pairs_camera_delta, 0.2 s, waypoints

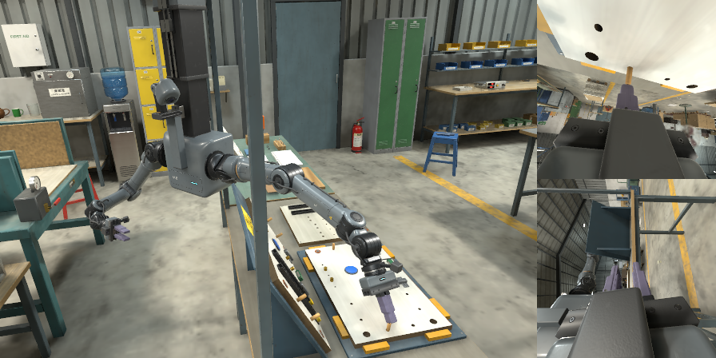R -620 244 1540, 80 20 -56, -9 97 22, 24. L 343 390 997, 26 93 -27, 93 -16 33, 0. Base. Camera 821, -4 -93 -37

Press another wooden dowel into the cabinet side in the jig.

R: position x=+0 y=+0 z=+0 | L: position x=-1 y=+5 z=+5 rotation rx=+0.3 ry=+0.0 rz=+0.0
